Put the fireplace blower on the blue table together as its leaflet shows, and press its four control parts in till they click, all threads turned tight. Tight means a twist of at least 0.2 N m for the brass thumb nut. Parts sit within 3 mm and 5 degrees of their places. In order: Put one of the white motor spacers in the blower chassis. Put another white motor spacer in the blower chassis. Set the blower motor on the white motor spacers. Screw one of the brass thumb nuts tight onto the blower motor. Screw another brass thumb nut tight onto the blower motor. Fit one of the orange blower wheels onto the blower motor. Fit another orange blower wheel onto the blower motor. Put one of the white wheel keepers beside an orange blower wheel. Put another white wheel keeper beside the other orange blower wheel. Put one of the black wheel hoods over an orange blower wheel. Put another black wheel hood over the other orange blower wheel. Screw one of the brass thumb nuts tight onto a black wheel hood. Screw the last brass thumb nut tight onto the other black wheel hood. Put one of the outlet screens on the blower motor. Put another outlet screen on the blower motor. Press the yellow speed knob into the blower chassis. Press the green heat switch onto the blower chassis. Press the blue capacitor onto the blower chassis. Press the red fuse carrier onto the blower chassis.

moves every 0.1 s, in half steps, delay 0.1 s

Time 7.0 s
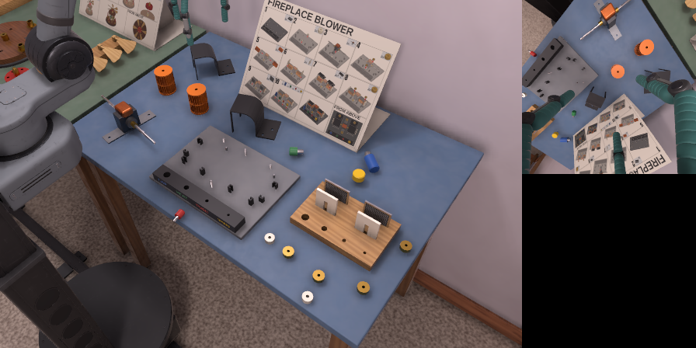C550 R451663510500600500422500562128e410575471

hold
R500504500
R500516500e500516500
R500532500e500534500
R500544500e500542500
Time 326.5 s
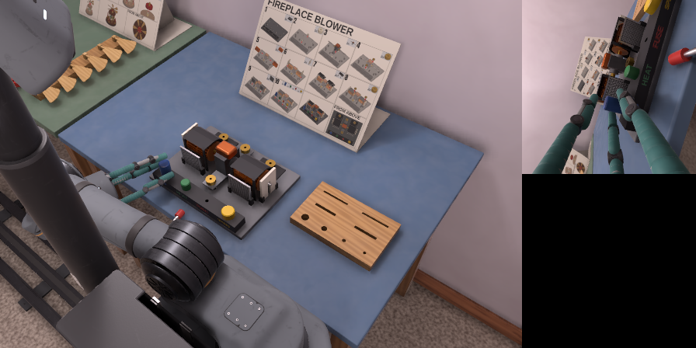C550 R427719444580509560548550428044e398665383

R487452490501500503500
R486440481505502513500
R492442477511504524495
R504462476522510546500
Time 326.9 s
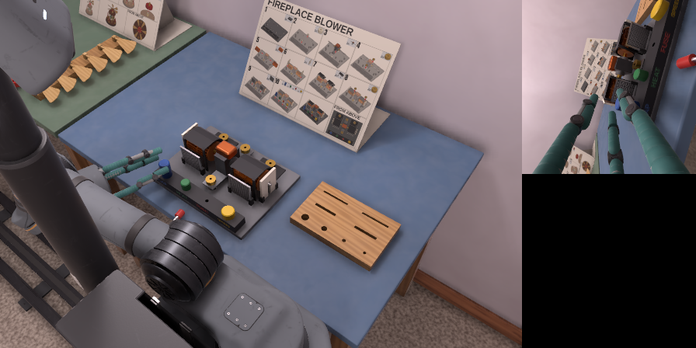C550 R425710441579512560546553429044e398655380

R514486473530516567500
R517500475534524573500
R516504477533530575500
R514506482530534573500
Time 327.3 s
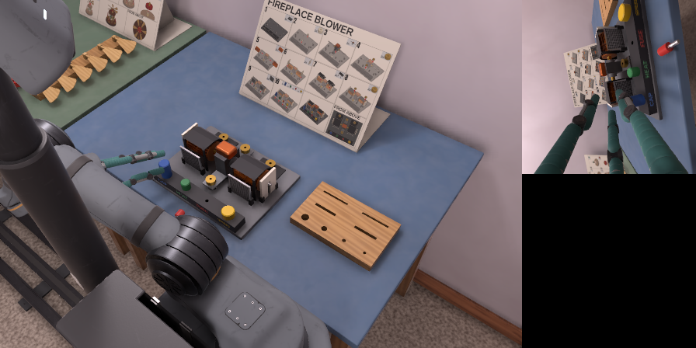C550 R428705436575535557509579440039e405635378

R514506482528540573500
R513508484525546569500
R511508483521548568500e566440502
R511508485520552565500
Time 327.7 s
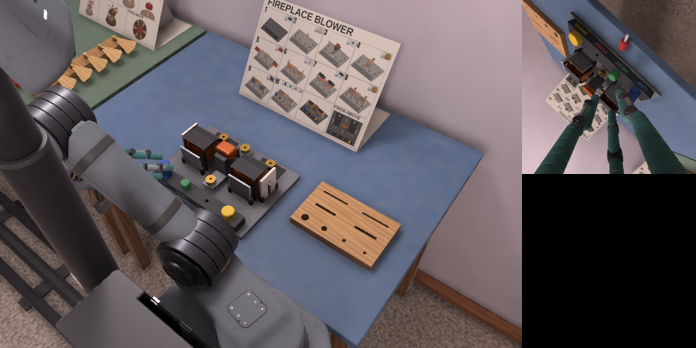C550 R431707431563562547449579465039e419619378

R511508483517558563500
R511508483511562561500
R511508483508564558500
R511510483503566554500
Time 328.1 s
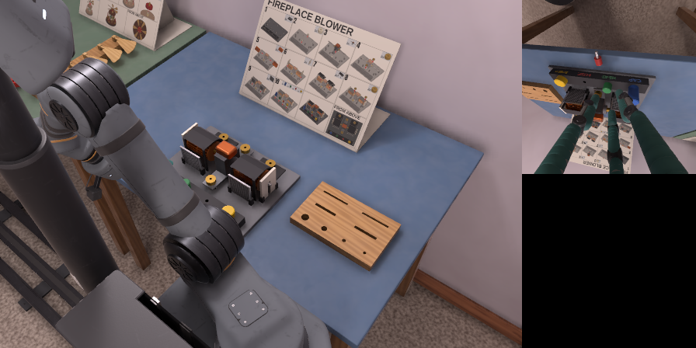C550 R433709427545583533411546505039e435608378

R511510483499568549500
R514512482495572548500
R515514480492574544500
R515520480487572540500
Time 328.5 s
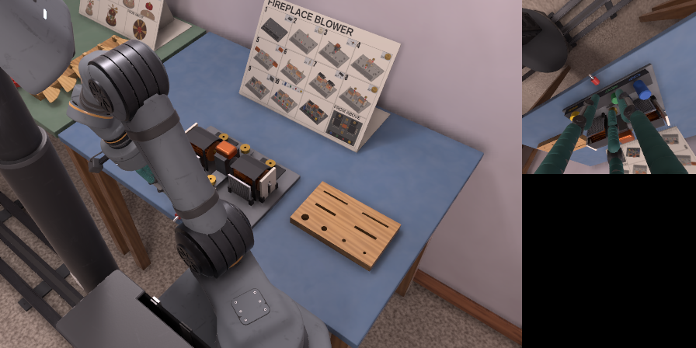C550 R436711423522596517415511552039e450603380

R515526480483566534500
R513534486486546522500
R508536492493524512500
R502524494
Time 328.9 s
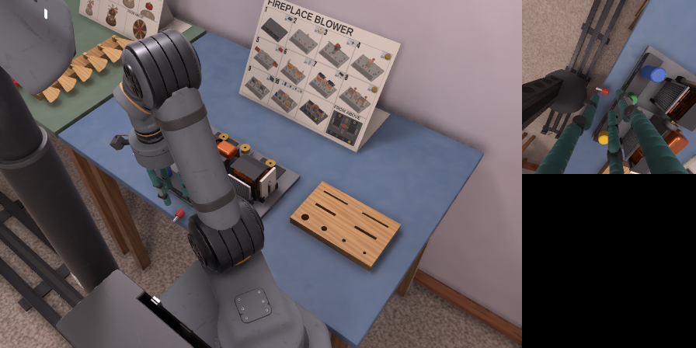C550 R438717420502600502447500585039e460602384

R501508498497502501500
hold
hold
hold
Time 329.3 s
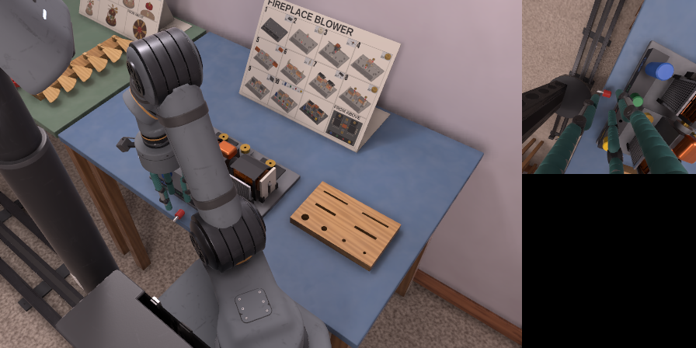C550 R439720419500600500451500587039e460603387

hold
hold
R497516492502498501500
R495530485
R494538482500498500500
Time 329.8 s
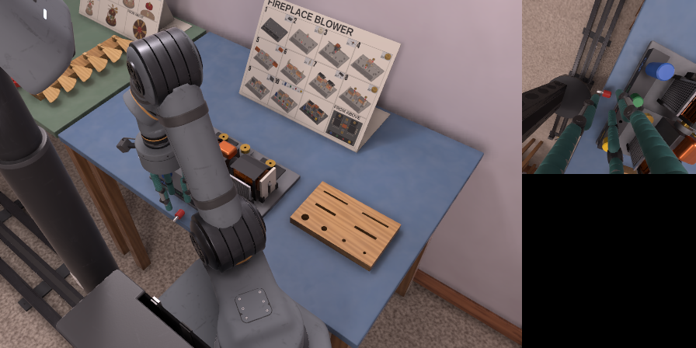C550 R439720419500600500451500587039e460603387

R497540488500498500500
R499540493
R500534496500500500473
R499520497
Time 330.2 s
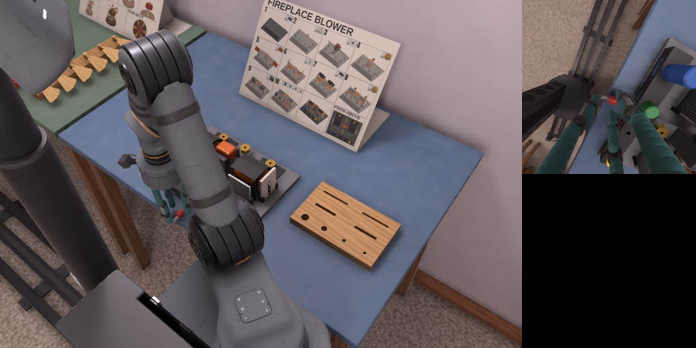C550 R438730416500600500450500586039e455606391

R500508500
R500502500
hold
hold
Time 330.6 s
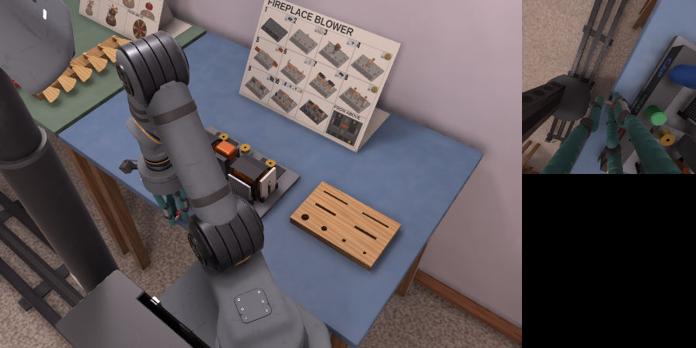C550 R438733415500600500450500586022e454608393

R502474501
R507446499
R529426493
R556418485
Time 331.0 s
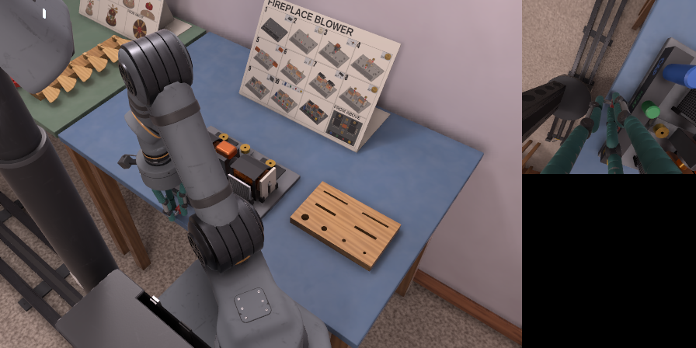C550 R438727416500600501450499586021e457605389

R585432479498502499500
R604456475498506499500
R614476472498506499500
R618488474498506499500
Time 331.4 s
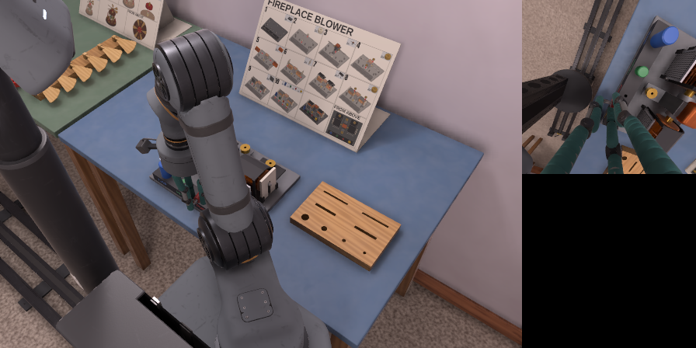C550 R455713411499600501451498587021e474597375

R613498485497506497500
R608504496497506497500
R608508511499506497500e565502510
R612510528501508498500
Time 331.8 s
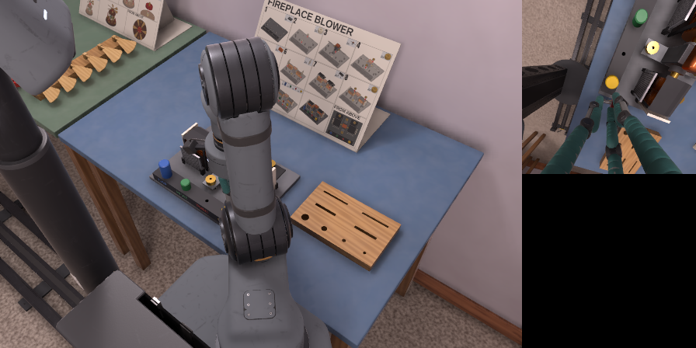C550 R479712408499600500455499589021e489595369

R610510542500506500500
R605512555500506500500
R602514561501506498500
R602516563501506498500
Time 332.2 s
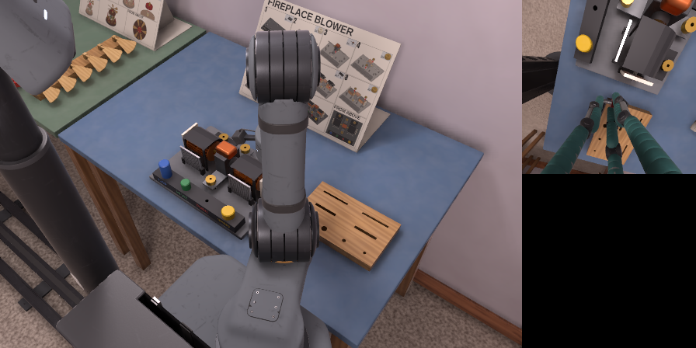C550 R503714417499600500459500591021e503597378

R600522556
R596528545
R570534530503502497500
R538536514
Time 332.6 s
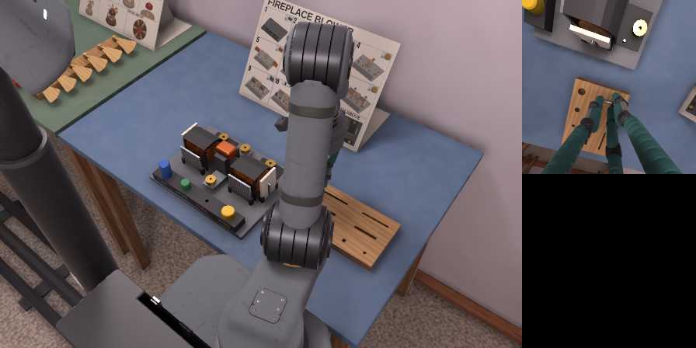C550 R525719428499600499462501592021e516603390

R513526505
hold
hold
hold
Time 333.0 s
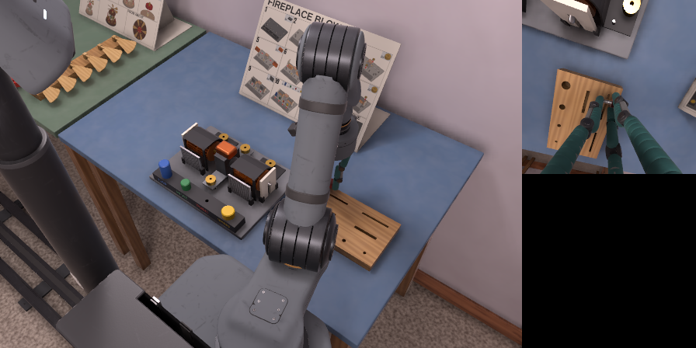C550 R530724430500600500463500593021e520606394

hold
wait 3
R501500498
R501504498499500502500
R501508498
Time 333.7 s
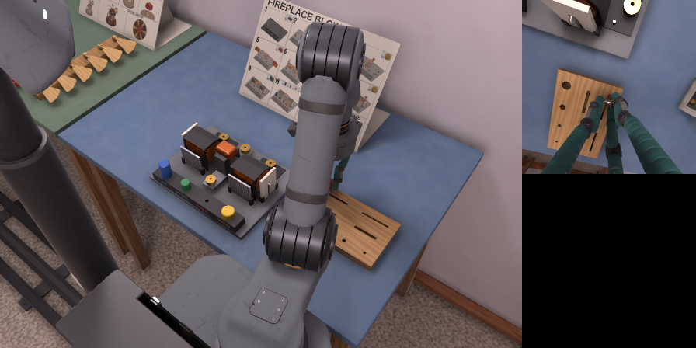C550 R530724430500600500463500593021e520606394

R500510500
R500510500
R500512500
R500512500
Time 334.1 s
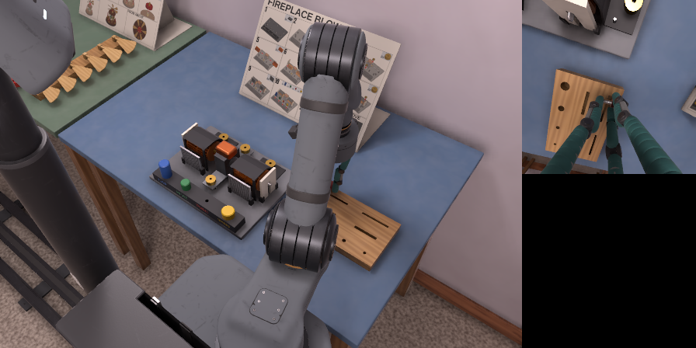C550 R530727430500600500463500593021e520607396

R500510500
R500500500
hold
hold
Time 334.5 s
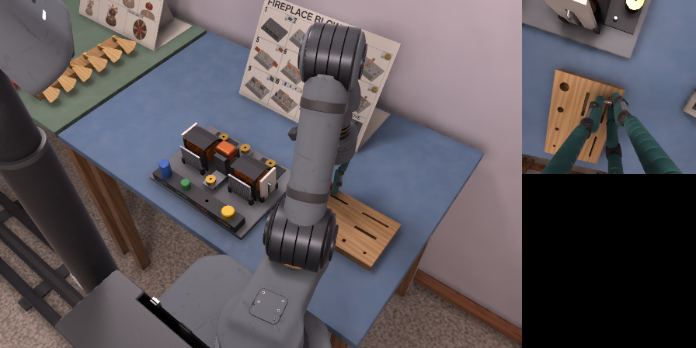C550 R530727430500600500463500593021e521607396

hold
hold
hold
R500500500500500500518
R500498500
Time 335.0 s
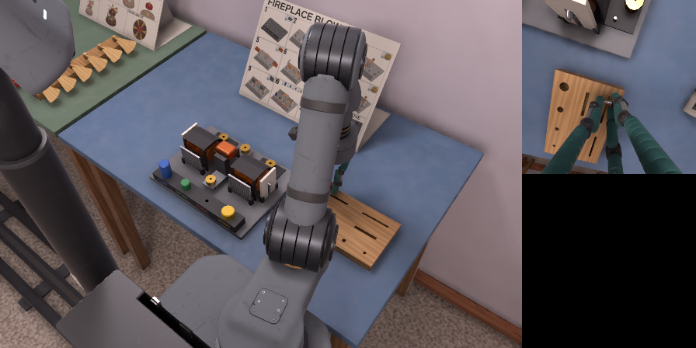C550 R530727430499600500463500593021e521607396

hold
hold
hold
hold
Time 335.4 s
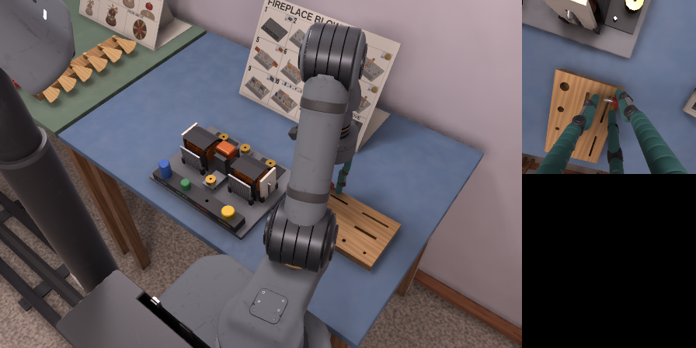C550 R530727430499600500463500593040e521607396

hold
hold
R500478500500498500500
R502456501500490500500
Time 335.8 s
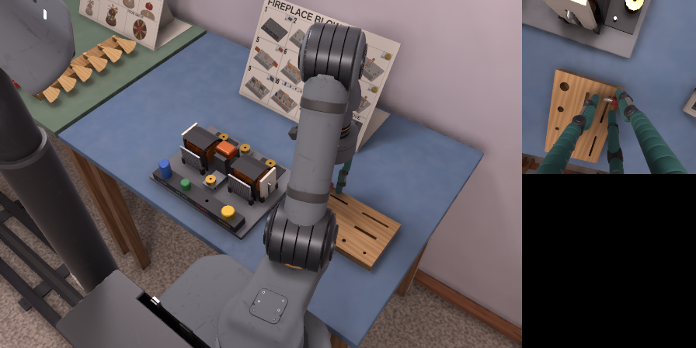C550 R530727430500600500463500593040e521607396

R501452503499462502500
R500464504496430505500
R501474507495414507500
R501480507497410507500
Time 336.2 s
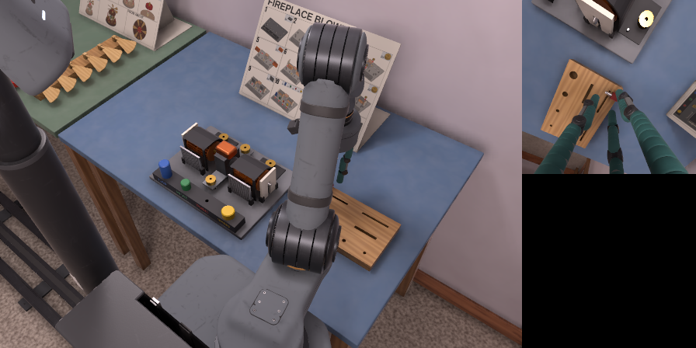C550 R530718431499600499438500578040e520604391

R501484507499410508500
R501486507499410508500
R501488507498410510500
R501488507500410511500
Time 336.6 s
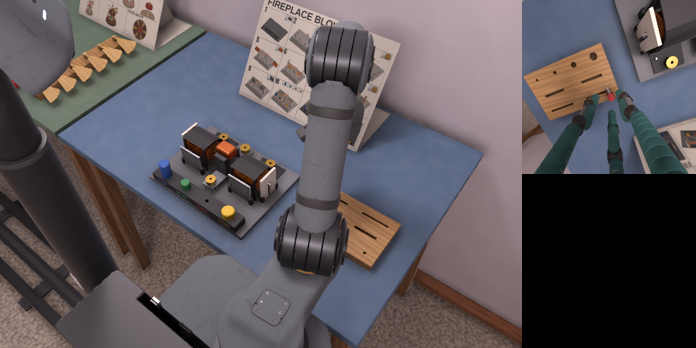C550 R530714432496600495402497521040e523605391

R501488507502410512500
R501488507502410512500
R502488510503412514500
R502490512503412514500
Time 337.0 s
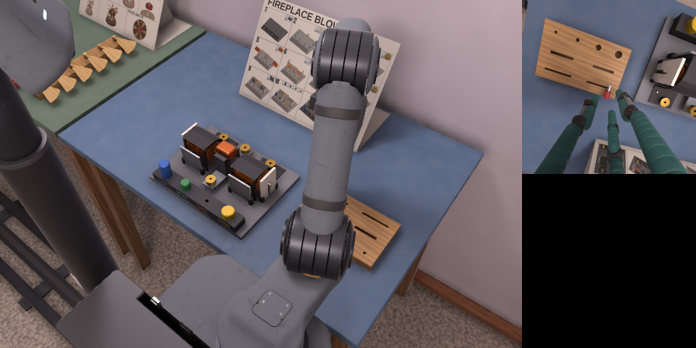C550 R531711434493599491412489454040e525607392

R502490510503410514500
R501488509505410515500
R502488512506412518500
R503490514506412518500
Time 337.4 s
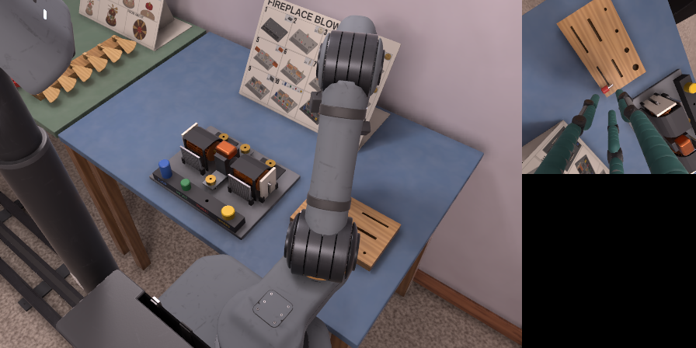C550 R531708436490599487462484409040e527610395

R502496516506416518500
R500504515506424516500
R499518508504448510500
R498526499502472505500
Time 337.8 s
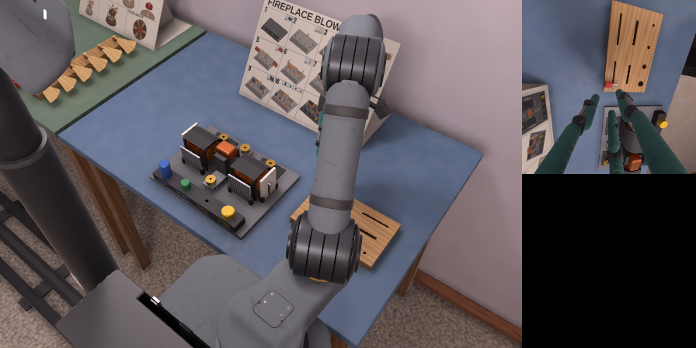C550 R531707439486598483526487404040e529614399

R497520497
R498506499502498501500
hold
hold
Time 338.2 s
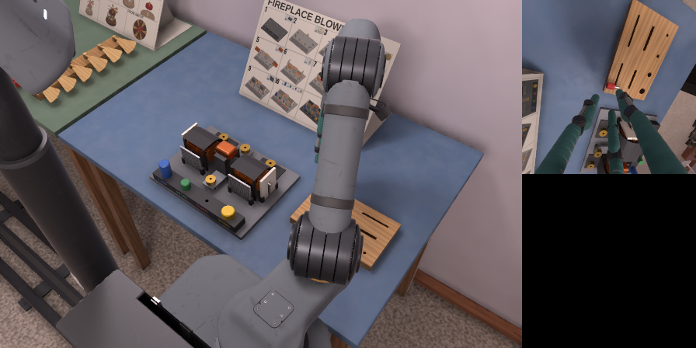C550 R531711439486597482538489408040e530616400

hold
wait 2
R506514496
R511530494500502500500
R513538495500504500500
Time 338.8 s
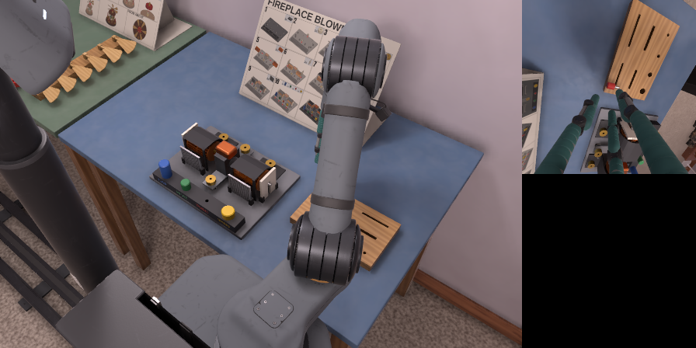C550 R531712439486597483538489408040e530616400

R513540495500504500500
R509540493
R505540493500502500500
R500538494
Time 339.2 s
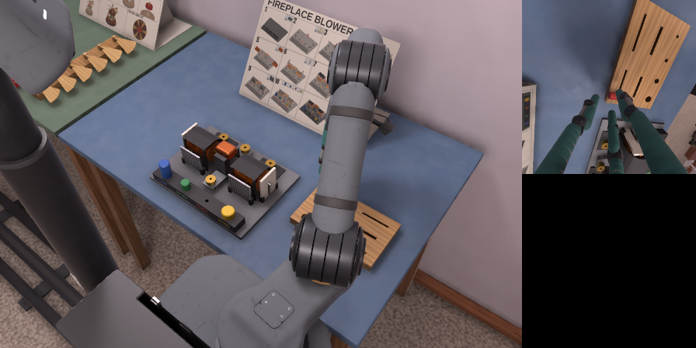C550 R534721438486597482536489407040e533619402

R500532496500502500473
R499518497
R499508497
hold
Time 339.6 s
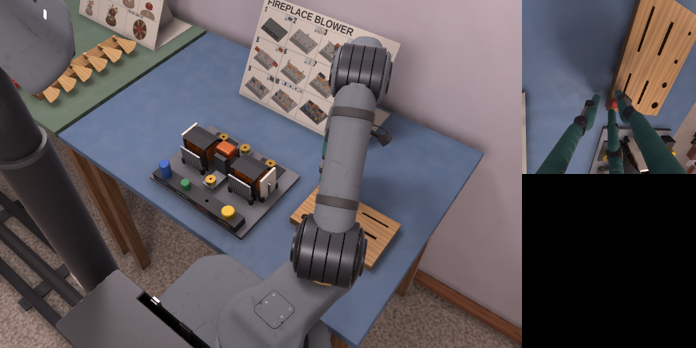C550 R534728437485597482535488407032e534622404

hold
hold
R496476500
R484452496502500496500
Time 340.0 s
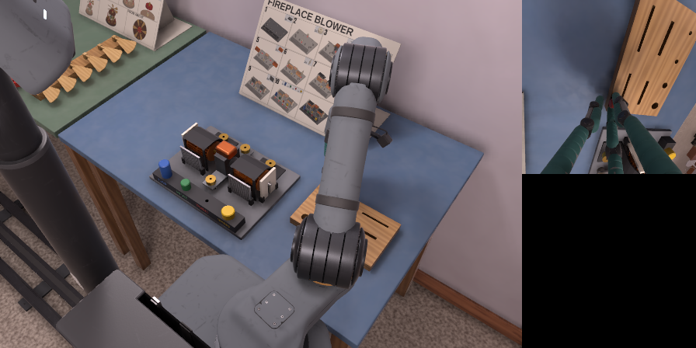C550 R534728436485597482535489407021e534622404

R454448476502504486500
R421454456503510473500
R407464443506516459500
R410472436508520449500
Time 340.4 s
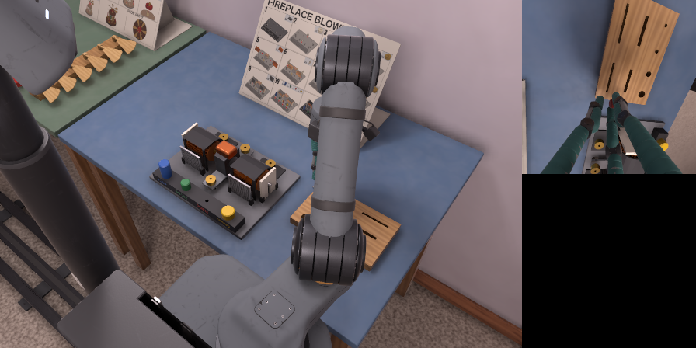C550 R524718431495599486530488405021e523611395

R420480438513522445500
R427482447515524443500
R428484461520524443500
R427484471523522440500
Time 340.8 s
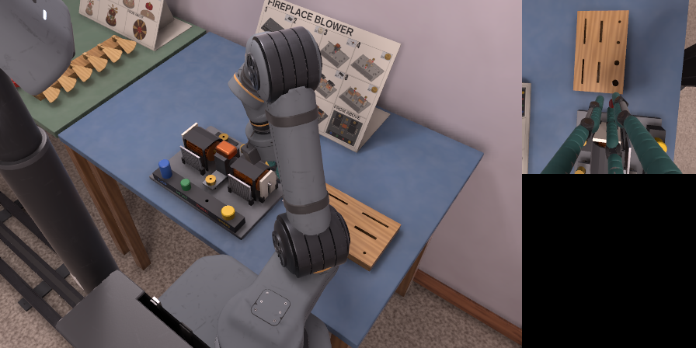C550 R508713420527596493512490401021e499602385

R425484483528520440500
R421484497531518442500
R416486508533516442500
R410488518535514443500
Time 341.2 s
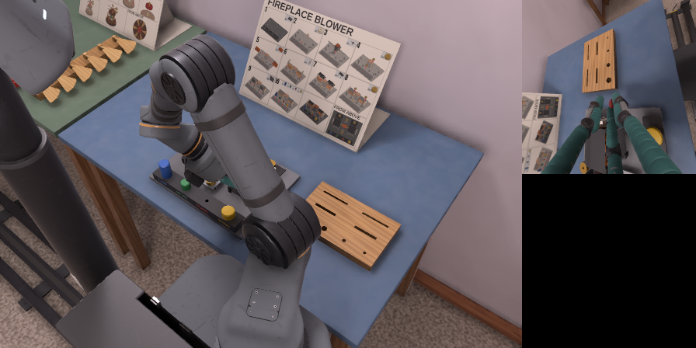C550 R490709414569572503493511401021e466609389

R400492527536512446500
R394500531534508449500
R397518524528504460500
R409536516521500470500
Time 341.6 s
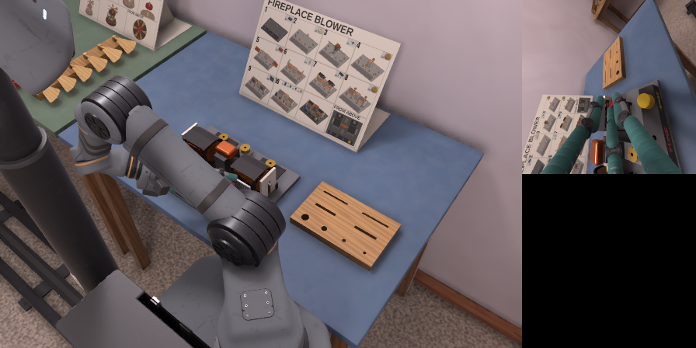C550 R468707420592538509493539408021e430633395

R443544506511498483500
R478546501505498493500
R497530501
hold
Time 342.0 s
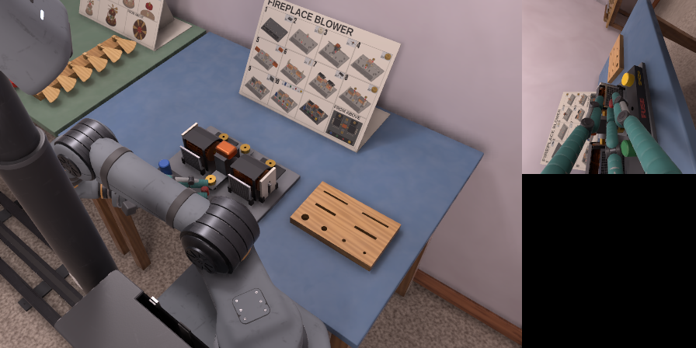C550 R455714422597522512499549413021e415654395

hold
hold
hold
hold
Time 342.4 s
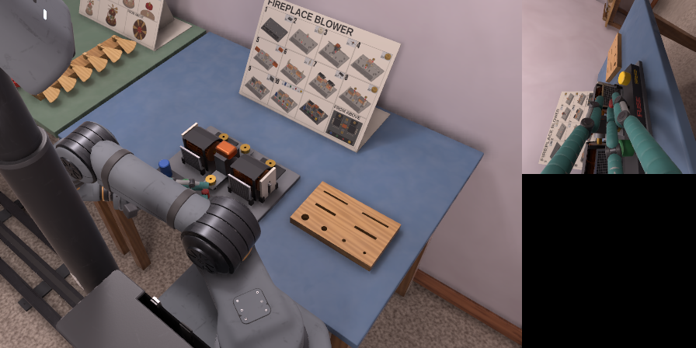C550 R455717422597523512499549413021e415654395

hold
R499500502
R496500505498500499500
R496504505
R498508504
R499510502
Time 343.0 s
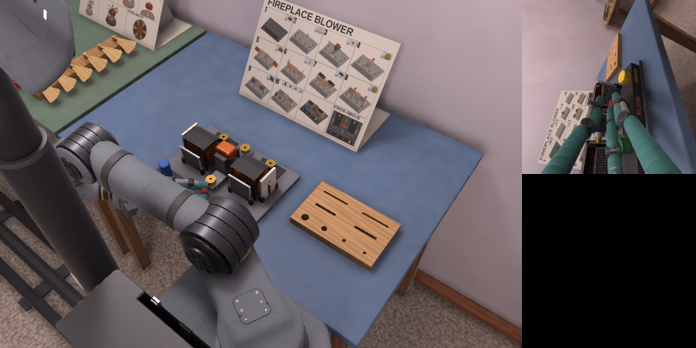C550 R454717423597523512499549413021e414655395

R500512500499500502500
R501512498
R500510500
R500510500
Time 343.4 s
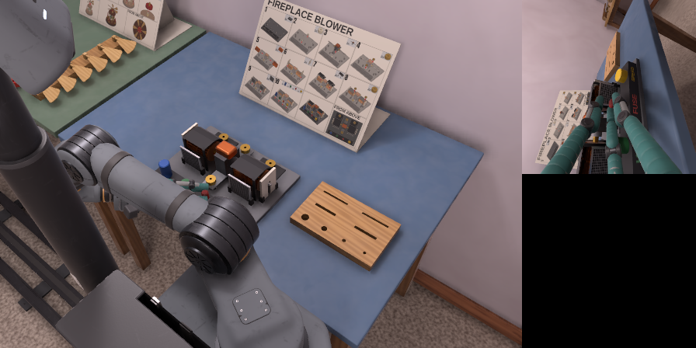C550 R454719423597523512499549413021e414657395

hold
R500498500
hold
hold
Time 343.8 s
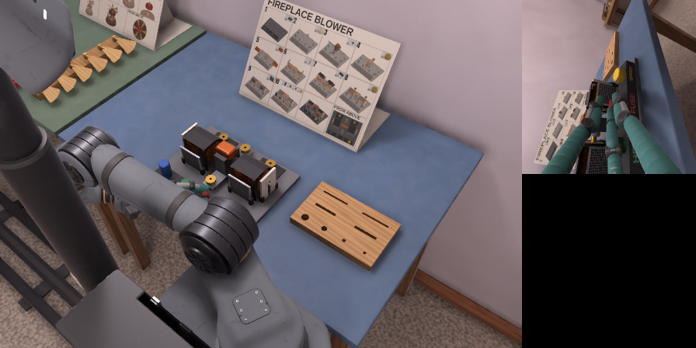C550 R454720423597523512499548412021e414658395

hold
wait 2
R499502497
R499506497
R500508500
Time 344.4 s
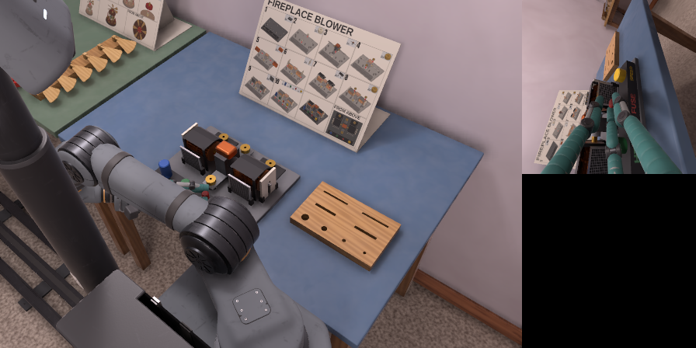C550 R454720423597523512499549413021e414658395

R500510500
R500510500
R500512500
R500514500
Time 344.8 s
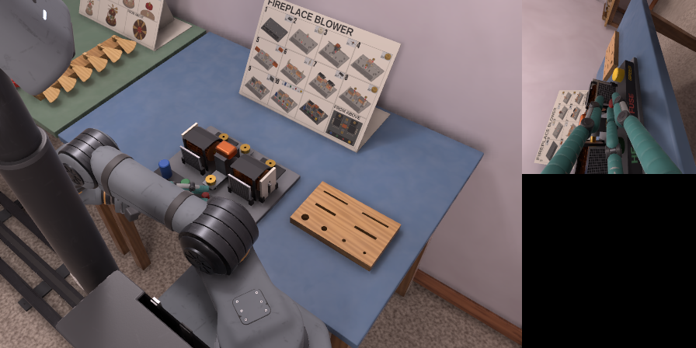C550 R454721423597522512499549413021e414659395

R500516500
hold
R500510500
hold
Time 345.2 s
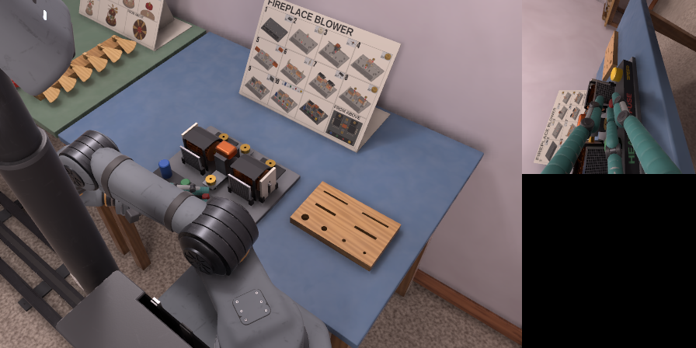C550 R454722423597522512500549413021e413660395

hold
R500504500
R500500500
R498498499
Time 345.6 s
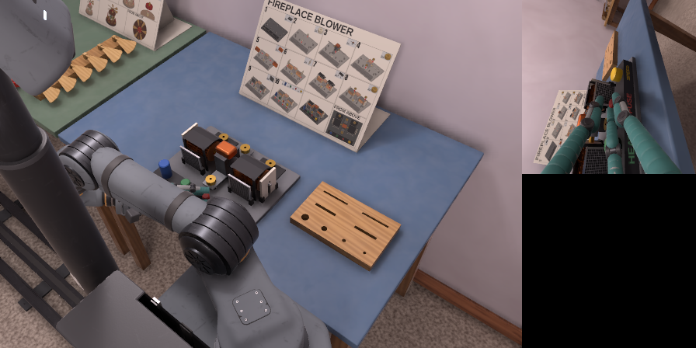C550 R454722423597523512499549413021e413660395

R498498499500500500511
R498496499
hold
hold
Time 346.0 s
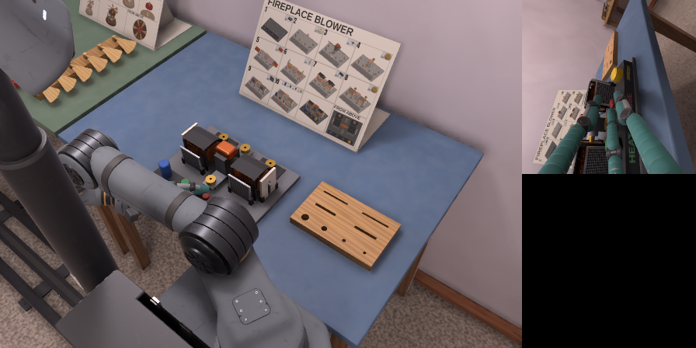C550 R454722423597523512499549413032e414659395

hold
R492476499
R484446496
R481418490
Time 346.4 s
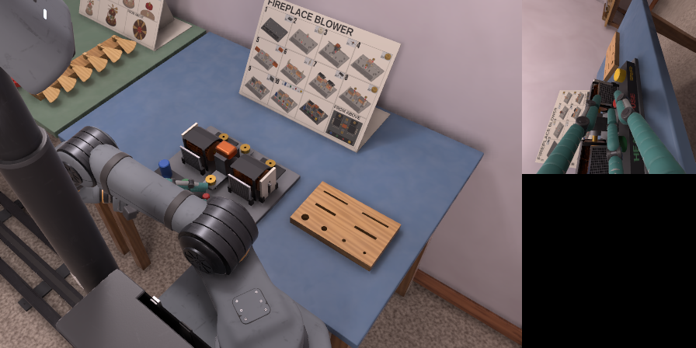C550 R453718423597523512499549413032e413658395

R481400483
R481396479
R483402478
R487424484
